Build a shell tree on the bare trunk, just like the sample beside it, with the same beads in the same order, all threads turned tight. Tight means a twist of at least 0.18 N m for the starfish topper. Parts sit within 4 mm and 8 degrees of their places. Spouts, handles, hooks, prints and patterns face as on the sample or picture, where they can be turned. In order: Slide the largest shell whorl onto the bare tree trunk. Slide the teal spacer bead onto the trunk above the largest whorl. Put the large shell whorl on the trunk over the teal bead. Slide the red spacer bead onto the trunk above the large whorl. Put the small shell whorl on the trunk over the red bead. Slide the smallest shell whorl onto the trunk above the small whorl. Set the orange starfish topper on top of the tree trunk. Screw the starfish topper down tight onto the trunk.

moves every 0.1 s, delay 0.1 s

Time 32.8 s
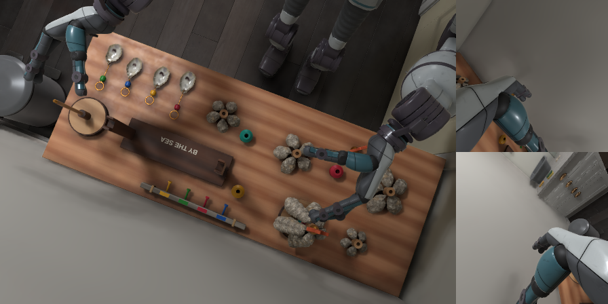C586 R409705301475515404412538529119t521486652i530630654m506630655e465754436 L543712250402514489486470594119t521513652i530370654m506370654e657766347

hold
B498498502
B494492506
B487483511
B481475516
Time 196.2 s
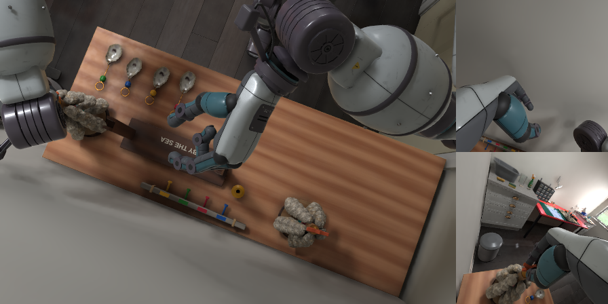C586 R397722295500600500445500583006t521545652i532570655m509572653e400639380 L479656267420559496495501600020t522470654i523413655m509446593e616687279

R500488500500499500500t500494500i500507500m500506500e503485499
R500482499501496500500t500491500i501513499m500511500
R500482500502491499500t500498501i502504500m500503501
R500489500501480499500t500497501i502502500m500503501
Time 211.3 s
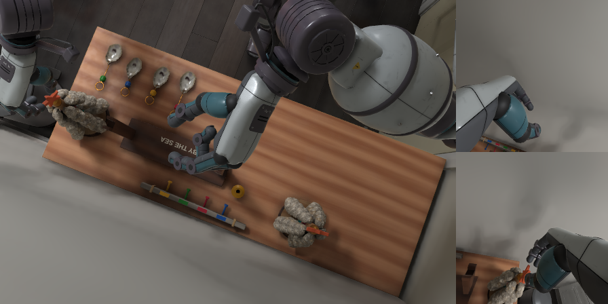C586 R397714295499600500443500417024t521536653i533580655m509580655e389639429 L479656267419559496496501600020t522470654i523413655m509446593e616687279

R500501500500464499500
R499502500500465499500e500503510
R499502500500466498500
R499501499499467498500
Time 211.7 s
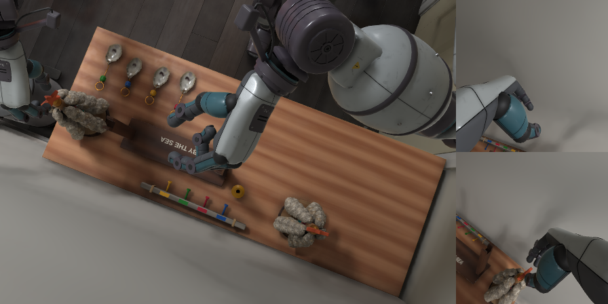C586 R397714295499600501490500401024t521536653i533580655m509580655e389640434 L479656267419559496495501600020t522470654i523413655m509446593e616687279

R499501499499468499500e499513496
R499502499500467499500e498519490
R500502500501466499500
R500504500501464499500
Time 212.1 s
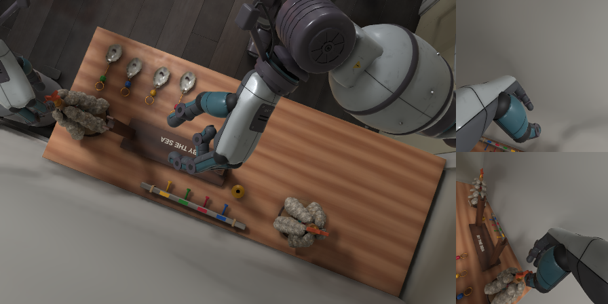C586 R397714295499600500535500407024t521536653i533580655m509580655e388646430 L479657267420560496495500600020t522470654i523413655m509446593e616688279

R500499498500463499500
R500500499501463499500e502501468
R501501500501473499500
hold
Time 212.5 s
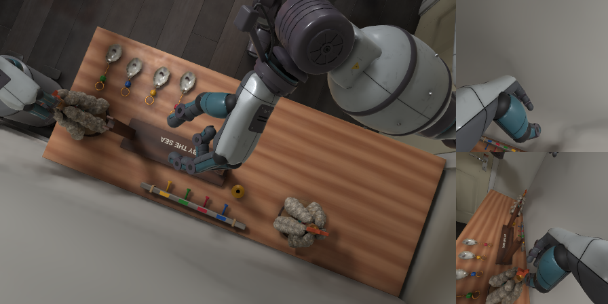C586 R397713295500600499574499433024t521536653i533580655m509580655e389647420 L479656266419559496495501600020t522470654i523413655m509446593e616687279

R500503500501497499500
R500501500
hold
hold
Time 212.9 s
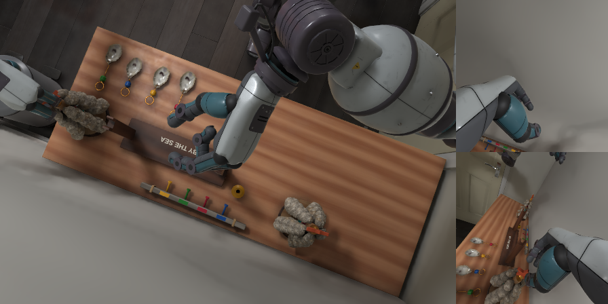C586 R397714295501600500576499435024t521536653i533580655m509580655e389647419 L479656267420559496495501600020t522470654i523413655m509446593e616687279

hold
R500501500
R500502500
hold
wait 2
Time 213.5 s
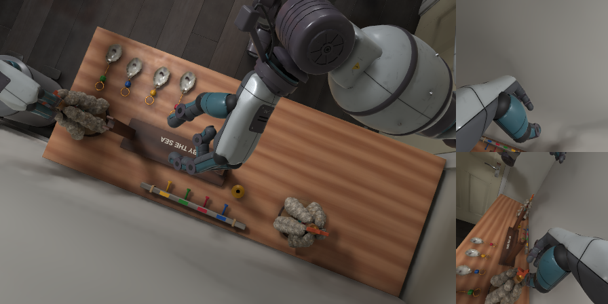C586 R397714295501600500576499435024t521536653i533580655m509580655e389648419 L479656267420559496495501600020t522470654i523413655m509446593e616687279

R500507501500504500500
R500515502501507501500i500498500m500498500
R500519503501506501500t501503501i500494500m500495500
R500516501500503500500m500495500
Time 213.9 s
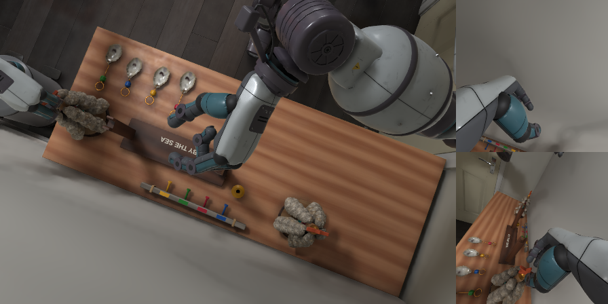C586 R397719295500600501572501430021t521537653i534578655m509578655e389649420 L479656267420559496495500600020t522470654i523413655m509446593e617687279

R500510500t500504500i500494500m500495500
R500505499t500506500i500494500m500495500
Rt500506500i500494500m500495500
Rt500505500i500493500m500495500
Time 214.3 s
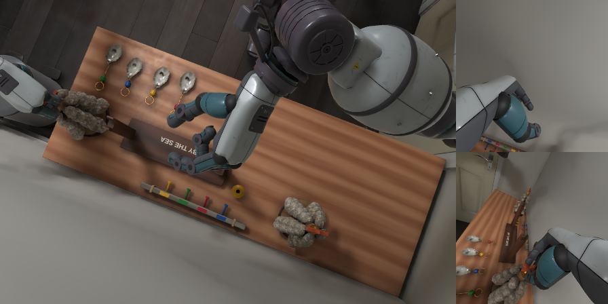C586 R397722295500600500571500430007t521543654i534570655m509572655e388650420 L479656266420559496495501600020t522470654i523413655m509446593e616687279

Rt500506500i500498500m500494500
Rt501507498i499495498m500497498
Rt502521492i498489495m499491495
Rt504533485i496483492m498485491
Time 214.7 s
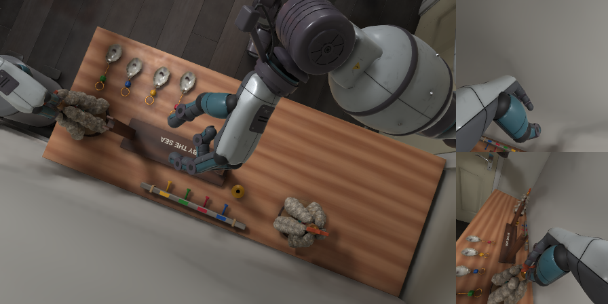C586 R397722295500600500571500430003t521546653i534568655m509569655e388650420 L479656266420559496495500600020t522470654i523413655m509446593e617687279

Rt505535484i496481492m498483491
Rt505535484i495480492m498483491
hold
R500504500500504500500
R500513500500512500500
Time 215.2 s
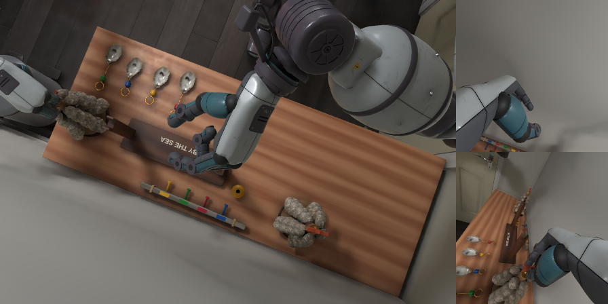C586 R397722295500600500570500428001t520546653i531567655m508569654e388650421 L479656267420559496495501600020t522470654i523413655m509446593e616687279

R499517500500518501500e499499513
R499517501500520501500e499498515
R498516500500521500500e499499515
R497516500501521499500
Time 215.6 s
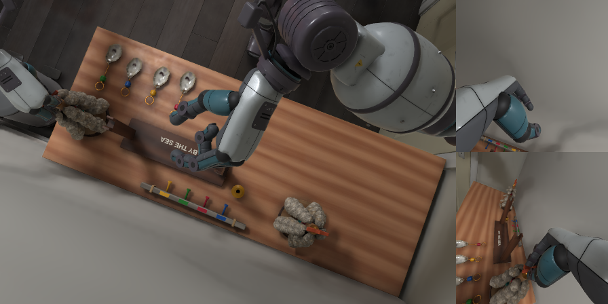C586 R398722295500600500549500413001t517546653i531564654m508571654e388648426 L480656267419559496495501600020t522470654i523413655m509446593e617687279

R497516500501521499500
R497516500500522500500
R497516500500522500500
R496515501501522499500
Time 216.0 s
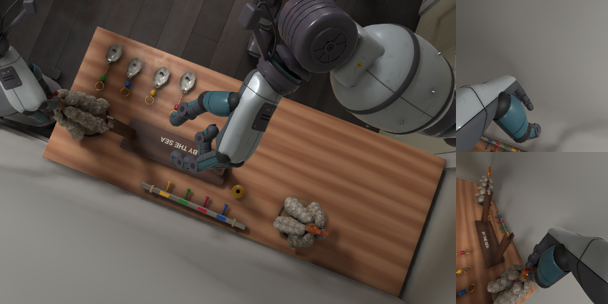C586 R398722295499600499522499403001t515546652i531561653m508573655e388647431 L480656267419559496496501600020t522470654i523413655m509446593e616688279

R496515501501522499500
R496515501501522499500e500498504
R496515501501518500500e500498501
R496515501501511499500t512536484e500499499
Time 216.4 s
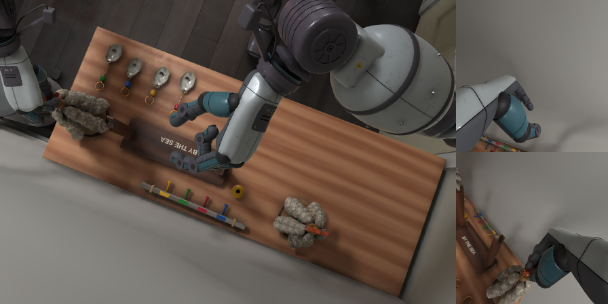C586 R398722295499600499496499400001t514546652i530561653m509574655e388646433 L480656267419559496495500600020t522470654i523413655m509446593e616688279

hold
hold
hold
R496514502502494499500t509528489i499491495m499483493
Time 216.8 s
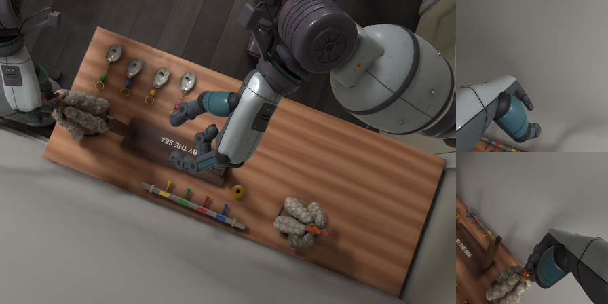C586 R398722295500600499493499400001t513546652i530560653m509574655e388646433 L480656267419559496495501600020t522470654i523413655m509446593e616688279

R496512502502486500500t503510497i500497498m500494498
R496509502502482499500t500499500i500499500m499500500
R496506501501482499500i500499500m499501500
R497503501501482499500t499499500i499499500m500501501
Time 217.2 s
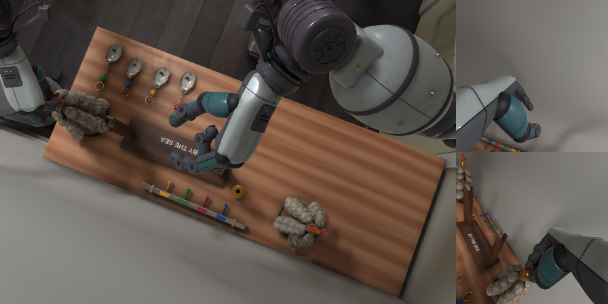C586 R398722295499600500516500401004t514544652i531563654m508574654e388647432 L479656267419559496495500600020t522470654i523413655m509446593e616688279

R497500501500484499500t499499500i499499499m500502501
R498494501500488499500t498497500i499501499m500504500
R498486501500494500500t501494500i500509499m500506500
R500477502t504491500i501513499m500509499e501491504
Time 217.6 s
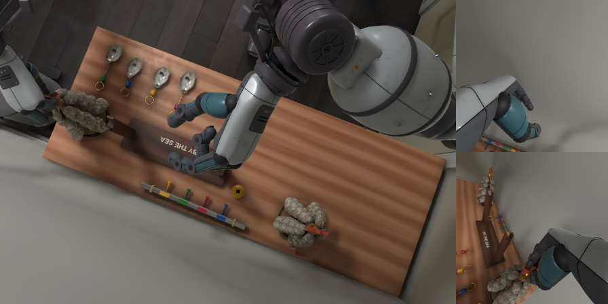C586 R397720295500600500532500405013t514540652i530569654m509578655e388647431 L479656266420559496495501600020t522470654i523413655m509446593e616687279

R501473506500503499500t506492501i503518499m500509500
R502478514499509496500t505495501i503513501m500505500
R503490523498514494500i502505501m500501500
R502495528497517493500t502499500i501500501m500498500
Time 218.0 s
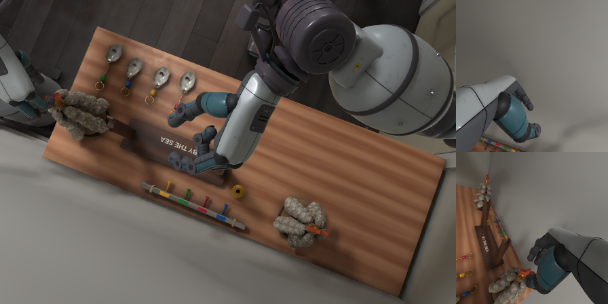C586 R398711300504600498522497402032t520532653i533585654m509586655e388646439 L479656266419559496495500600020t522470654i523413655m509446593e617687279

R503497530496518493500
R504499531496518493500t501500500
R505498530496518493500
R505498530497517492500
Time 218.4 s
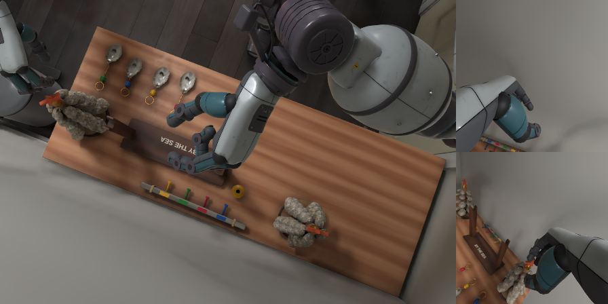C586 R399710312512599491496491400031t521532653i534584654m509584655e391651457 L479656267419559496496501600020t522470654i523413655m509446593e616687279

R505499530497517493500
R504499529497517493500
R504499526497516494500e514514535
R503500517498510496500e509511522
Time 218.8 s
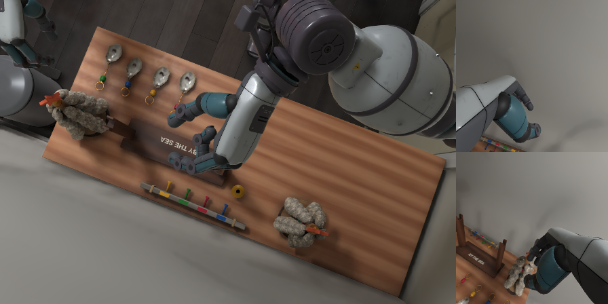C586 R401709324519597482471488405031t521532653i534584654m509584655e396656473 L479656267419559496496501600020t522470654i523413655m509446593e616687279

hold
hold
hold
hold
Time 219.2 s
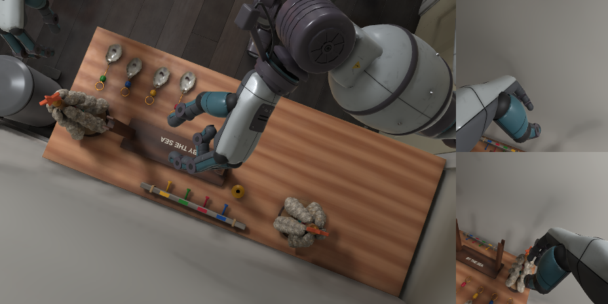C586 R402709325519596481468488406031t521532653i534584654m509584655e397658475 L479656266420559496495501600020t522470654i523413655m509446593e616687279

hold
hold
R500500501
hold
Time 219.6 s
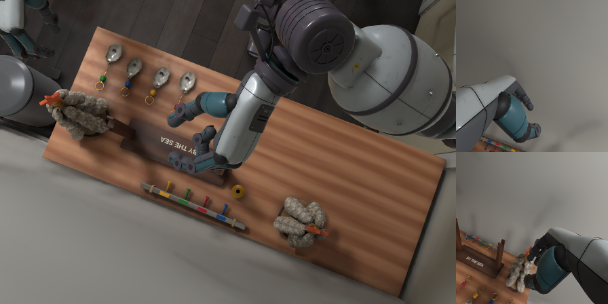C586 R402709325519596481468488406031t521532653i534584654m509584655e397658475 L479656267420559496495501600020t522470654i523413655m509446593e616687279

hold
hold
hold
hold
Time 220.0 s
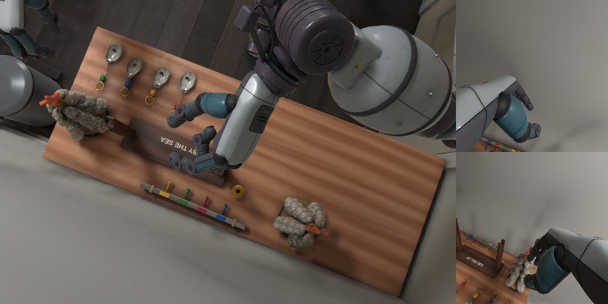C586 R402709325519596481468488406031t521532653i534584654m509584655e397658475 L479656266420559496495501600020t522470654i523413655m509446593e616687279

hold
hold
hold
hold
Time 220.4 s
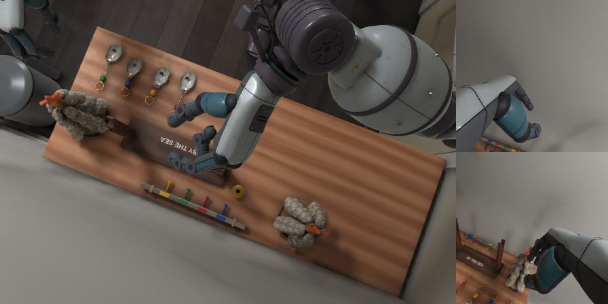C586 R402709325519596481468488406031t521532653i534584654m509584655e397658475 L479656267420559496495501600020t522470654i523413655m509446593e616687279

hold
hold
hold
hold
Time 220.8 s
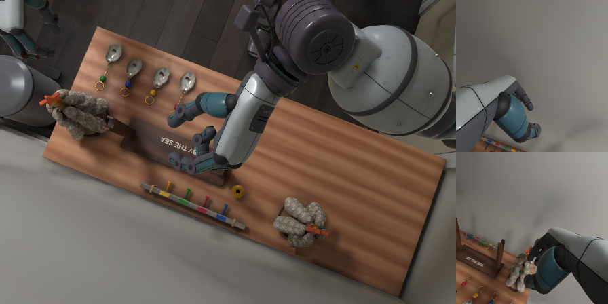C586 R402709325519596481468488406031t521532653i534584654m509584655e397658475 L479656267420559496495501600020t522470654i523413655m509446593e616687279

done
